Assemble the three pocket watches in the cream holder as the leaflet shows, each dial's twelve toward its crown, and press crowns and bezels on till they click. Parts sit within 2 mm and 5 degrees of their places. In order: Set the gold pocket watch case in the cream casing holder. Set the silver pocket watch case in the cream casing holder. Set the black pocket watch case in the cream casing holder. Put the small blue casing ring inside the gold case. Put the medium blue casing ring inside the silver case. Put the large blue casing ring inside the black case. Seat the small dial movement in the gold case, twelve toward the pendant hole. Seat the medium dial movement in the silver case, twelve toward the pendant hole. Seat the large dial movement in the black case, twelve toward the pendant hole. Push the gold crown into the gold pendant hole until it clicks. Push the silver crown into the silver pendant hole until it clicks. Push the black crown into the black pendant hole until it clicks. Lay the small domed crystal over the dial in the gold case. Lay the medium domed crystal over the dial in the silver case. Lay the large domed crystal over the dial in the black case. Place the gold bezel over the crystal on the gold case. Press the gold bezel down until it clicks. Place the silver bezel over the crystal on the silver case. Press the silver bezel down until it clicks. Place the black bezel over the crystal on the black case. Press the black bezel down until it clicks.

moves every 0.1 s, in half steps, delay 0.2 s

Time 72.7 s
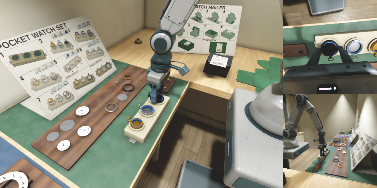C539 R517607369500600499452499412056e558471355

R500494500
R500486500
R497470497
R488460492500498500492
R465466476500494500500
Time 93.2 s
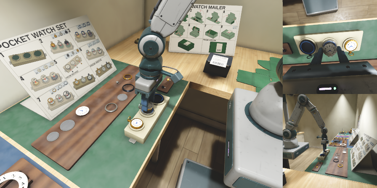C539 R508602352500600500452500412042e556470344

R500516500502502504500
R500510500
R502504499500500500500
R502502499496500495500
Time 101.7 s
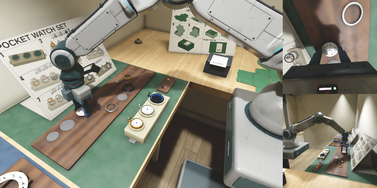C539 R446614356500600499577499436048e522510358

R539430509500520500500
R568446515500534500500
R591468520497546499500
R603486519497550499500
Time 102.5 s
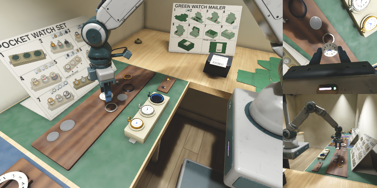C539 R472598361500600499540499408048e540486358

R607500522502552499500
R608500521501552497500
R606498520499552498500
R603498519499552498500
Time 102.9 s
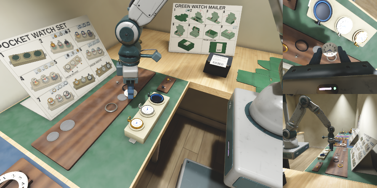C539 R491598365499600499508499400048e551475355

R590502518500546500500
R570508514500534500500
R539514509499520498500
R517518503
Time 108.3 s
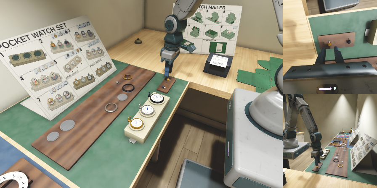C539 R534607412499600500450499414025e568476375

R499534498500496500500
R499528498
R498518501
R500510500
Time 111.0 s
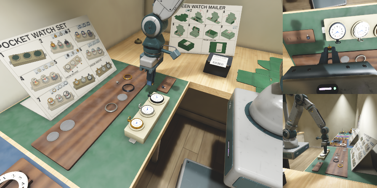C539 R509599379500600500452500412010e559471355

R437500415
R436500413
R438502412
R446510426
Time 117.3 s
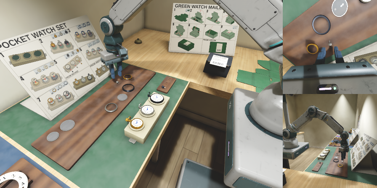C539 R472607407500600499419499441025e534499369

R500528500
R500518500
R500510500
R500504500
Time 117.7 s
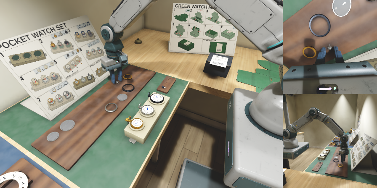C539 R472614406500600499420499440025e532502370

R500502500
R500500500501500502475
hold
hold
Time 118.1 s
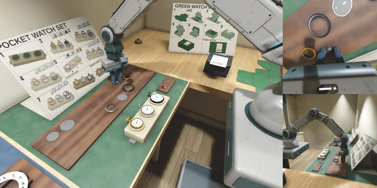C539 R472615406500600499420499440025e532503371

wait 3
R502490499
R502478499
R503452497
R506432489499496498500
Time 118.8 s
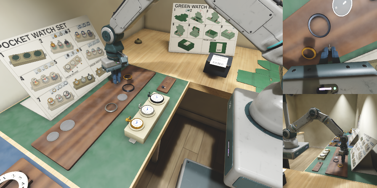C539 R472615406499600499420499440010e532502370

R516430464499490498500
R528444437500484500500
R537468417500478500500
R543486408500476500500
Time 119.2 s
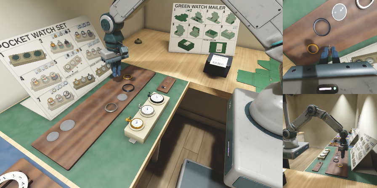C539 R474603403500600499422499437010e537494367

R544498405499474498500
R545500402499474498500
R545500402500474500500
R543502406500476500500
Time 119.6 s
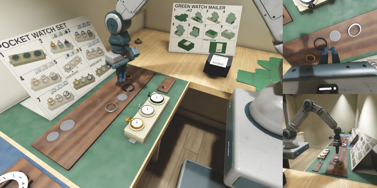C539 R481599387499600499432499427010e543482358

R538508419500478500500
R529520438499484498500
R516538464499490498500
R506552484
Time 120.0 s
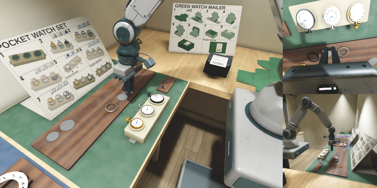C539 R491600366499600500448499415010e548476350

R501546497
R500530500
R501512502
hold
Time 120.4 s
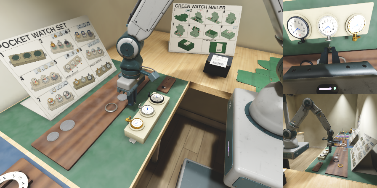C539 R493608361501600499452499413010e544479349

hold
R500500500
hold
hold
R505500498500504500500
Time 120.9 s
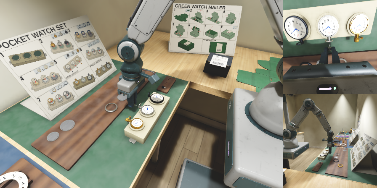C539 R493610361500600499451499413010e543480350

R511500495500508500500
R512498492
R510500493
R507500497
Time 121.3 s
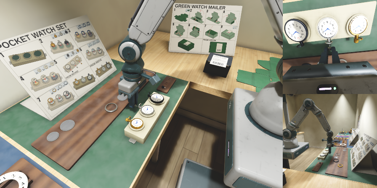C539 R494610361500600499449499414010e543479349

R507500497
R507500497
R505500496
hold
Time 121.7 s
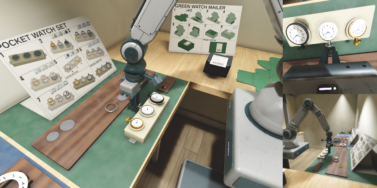C539 R496610359500600499448499414010e544479349

hold
hold
R504500498
R507500497
R509498496
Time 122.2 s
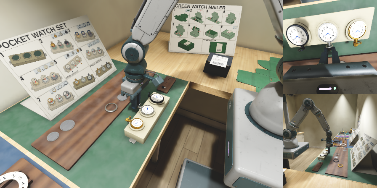C539 R496610359500600499448500414010e544478348

R507498497
R506500495500502500500
hold
hold
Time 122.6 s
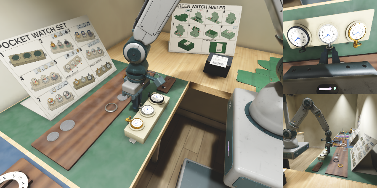C539 R497610359500600500448499414010e545478348

R504500498499500498512
R500500500
R498500501
R496500502
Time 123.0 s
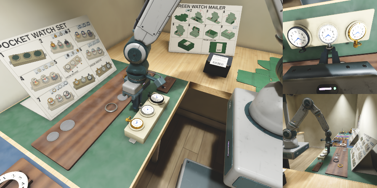C539 R497610359499600500448500415010e545477347

R498492501
R500480500
R503462503
R509448509500500500503
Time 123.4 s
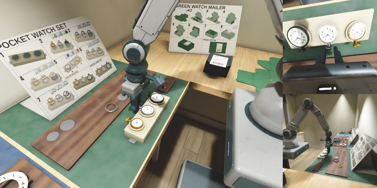C539 R497609358500600500448500415022e545478348

R522454529500498500500
R539470551
R549488570500498500500
R555494576500496500500
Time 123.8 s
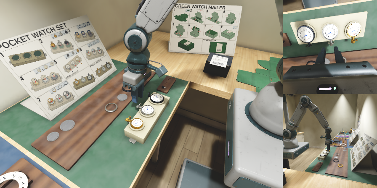C539 R498601360500600500448500414025e552473347

R560500578500496500500
R559500581500496500500
R561500580500496500500
R557500577
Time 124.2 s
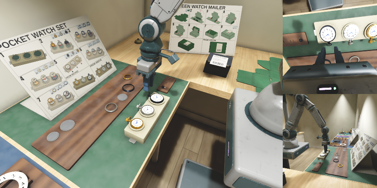C539 R510599376500600500450499413025e559470354

R554506570500498500500
R545514561500496500500
R530528541
R514538520
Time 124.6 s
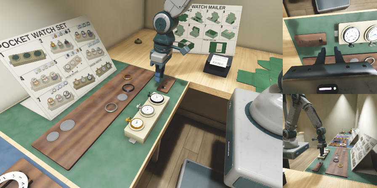C539 R522599392499600499452499412025e565470361

R503534507e486518522
R501522502e491512513
Re496504506
hold
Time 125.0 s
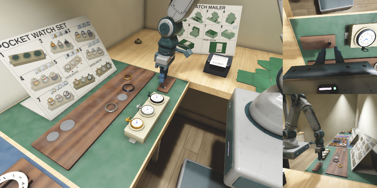C539 R526606397499600499454499411025e564473368

hold
hold
R500510500502502499500
R498522501502506499500
R497532499499506498500
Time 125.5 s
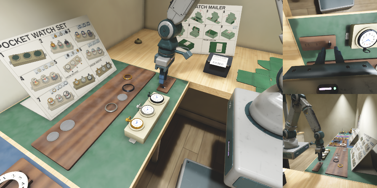C539 R526607397499600499454499411025e564474369

R498534501
R498528501500502500500
R500518500
R500510500
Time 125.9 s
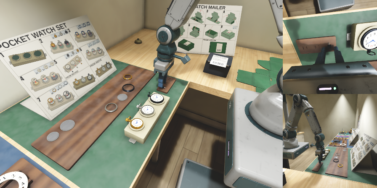C539 R526613397500600499451499413025e560477371

hold
hold
R500500500500500500475
hold
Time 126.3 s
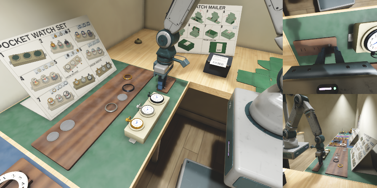C539 R526615397500600499450499413025e558479372

hold
hold
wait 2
R500490500
R499478498
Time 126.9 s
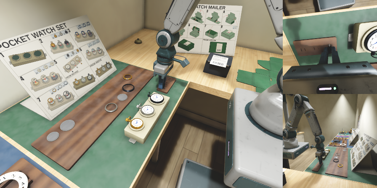C539 R526615398500600499450499413010e558479372

R496452495
R489432490
R467430471
R443444451
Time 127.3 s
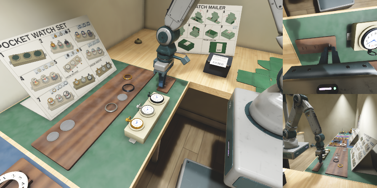C539 R525611397500600499450499413010e561476369

R420468435500498500500
R415490429
R424508436500498500500
R440520450
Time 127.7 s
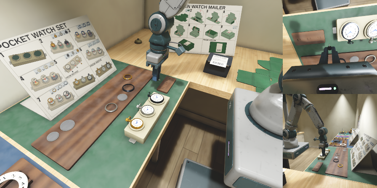C539 R517599390500600500450500413010e561471360

R465538472
R486552489498500501500
R497546499
R501530502
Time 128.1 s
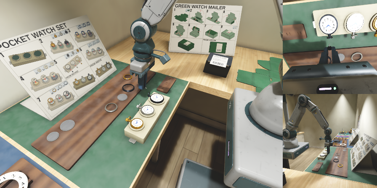C539 R502603378500600500451500413010e552475356

R500514500
hold
R500500500
hold
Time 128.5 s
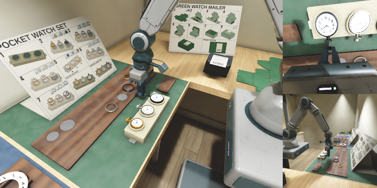C539 R502610378500600499451499413010e548479359

hold
R505498498500498500500
R511498495
R513498494502498499500
R511500495
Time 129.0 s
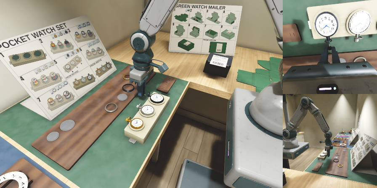C539 R502610378500600499452499412010e548479359

R506500495
R507500497
R507500497
R505500498
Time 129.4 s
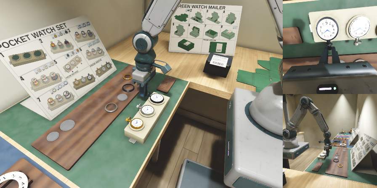C539 R504610376500600500452500412010e549478357

hold
hold
R504500498
R507500497
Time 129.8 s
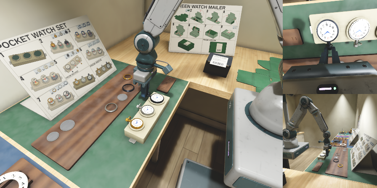C539 R505610376500600500452500412010e549477357

R509498496
R509498496
hold
hold
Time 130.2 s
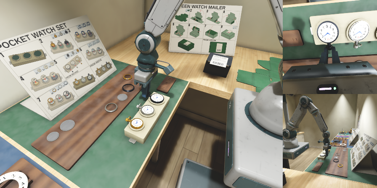C539 R506610376500600500452500412010e550477357

R503500497497500499512
R502500499
R498500501
R496500502
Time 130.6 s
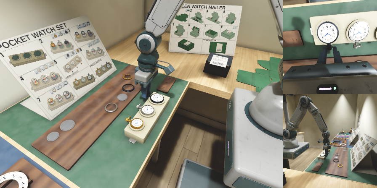C539 R507610375499600500452500412022e550477357

R498492501
R500480500
R497462497500498500500
R488448492500496500525
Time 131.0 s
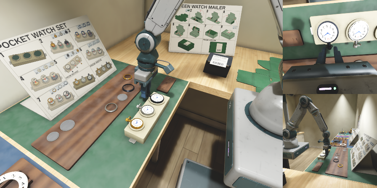C539 R506609375500600499452499412022e551477357

R463454477500490500500
R436470461500486500500
R415490449499480498500
R406498444500476500500
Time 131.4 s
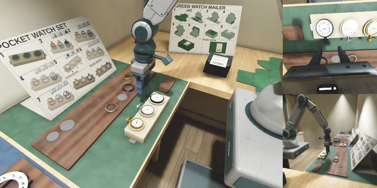C539 R501600372500600500457499410047e554473354

R405500440500476500500
R404500438500476500500
R402500439500476500500
R402502439500476500500
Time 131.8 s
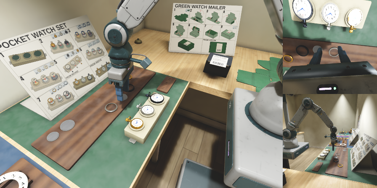C539 R482599361500600499472500404047e545478350

R402500439498476501500
R403500441499476503500
R403500441501476502500
R404502438501476502500
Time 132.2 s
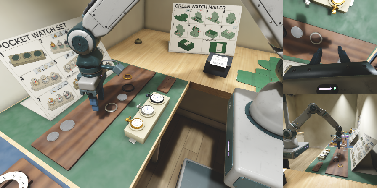C539 R462599349501600499489499401047e534487346

R404502439500476500500
R405502442500476500500
R411506446499478503500
R421512453499482503500
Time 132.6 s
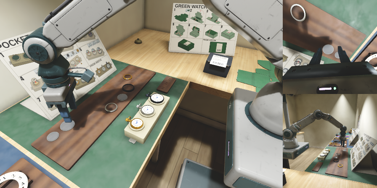C539 R442599336501600499506499400047e522501341

R449526470501488502500
R475536485
R492532497
R497518499
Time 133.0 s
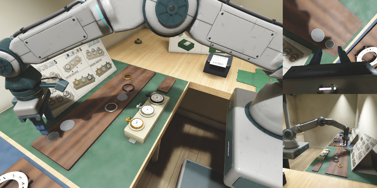C539 R429602328501600499517499401047e513519335

R498508501
R500502500
hold
hold
